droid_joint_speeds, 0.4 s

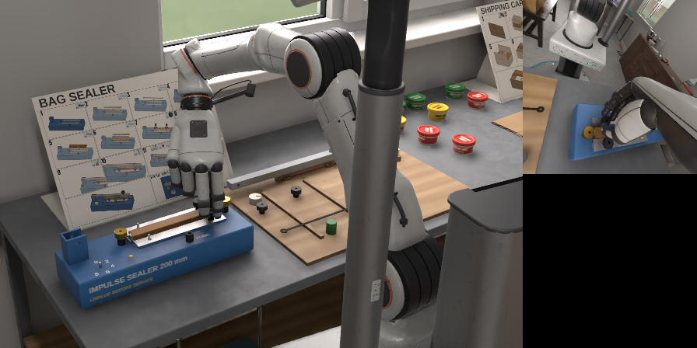R joints -10 31 81 -25 125 166, 530 137 104, 0 -1 -100, -93 37 0, 14, tips 20 48 176, 35 84 179, 9 84 177, -14 61 80, -31 59 72. Torso joints 388. Base. Camera -729 631 887, 80 -39 -47, -43 -90 1

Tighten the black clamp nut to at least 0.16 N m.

[0.00, 0.00, 0.00, 0.00, 0.00, 0.00, 0.82, 0.001, -0.015, 0.001, 0.000, 0.019, 0.000, 0.000, 0.015, 0.003, 0.001, -0.002, 0.004, -0.002, -0.002, 0.005, 0.000, 0.000, 0.000, 0.000]
